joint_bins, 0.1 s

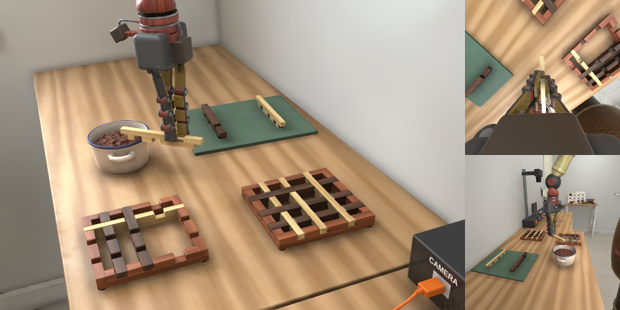R joints 18 15 42 95 0 28 38, 517 -159 115, 1 0 -100, -83 -56 -1, 10. Torso joints 362. Base. Camera 146 -952 524, 46 75 -47, 84 -55 -5

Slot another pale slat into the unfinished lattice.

139 125 130 132 129 124 91 13 128 128 128 128
